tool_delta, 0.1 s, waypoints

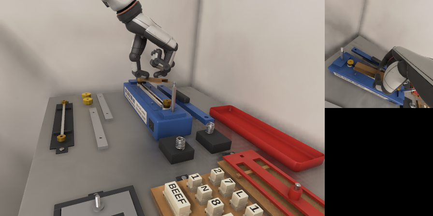R -23 158 624, -4 99 10, 92 0 38, 6, tips 24 46 155, 26 81 158, 9 64 90, -14 60 80, -31 59 72. Base. Camera 266, 2 38 93, 100 -5 0

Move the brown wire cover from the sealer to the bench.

R492479499500499500494t501508497i501493497m500500500r500500500l501499501 B500500500
